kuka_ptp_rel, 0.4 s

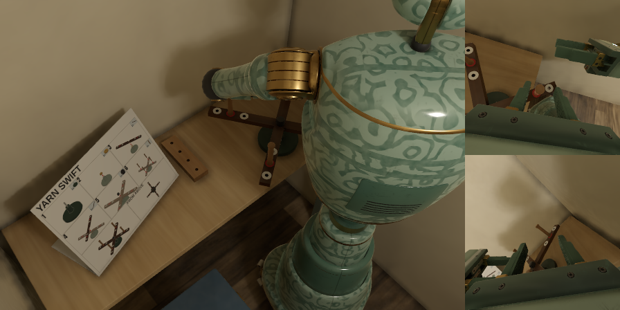R joints -3 35 -47 108 -119 -6 -1, 358 -47 230, 69 72 -12, 53 -61 -59, 62. L joints 40 40 -88 134 36 -84 -103, 293 45 238, 44 -41 -80, -68 -74 0, 46. Torso joints 524. Base. Camera -690 324 1261, 60 4 -80, 7 -100 0

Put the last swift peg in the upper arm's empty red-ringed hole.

R: PTP_REL {A1 -0.20, A2 -0.16, A3 0.19, A4 0.09, A5 -0.10, A6 0.19, A7 -0.24}
L: PTP_REL {A1 7.55, A2 -6.94, A3 5.10, A4 0.31, A5 14.93, A6 -10.71, A7 4.09}
